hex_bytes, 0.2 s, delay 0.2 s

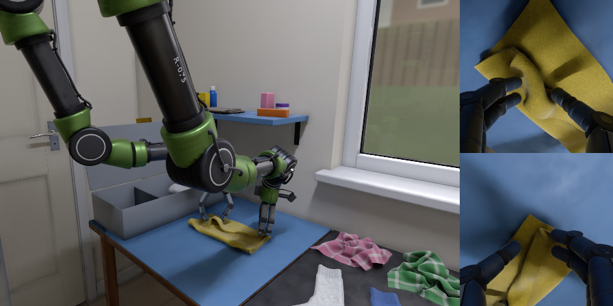R 109 430 836, -16 98 -13, 3 -13 -99, 36, tips 0 -27 145, 12 25 147, -12 26 147. L -48 427 908, -10 98 -18, 99 12 7, 36, tips 0 27 146, 12 -26 147, -12 -26 147. Base. Camera 467, 0 22 98, 100 -1 0

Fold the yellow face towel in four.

79683280A85386E835B758008008008008008008008008007FA8018087BA87780EB69800800800800800800800800800800800800
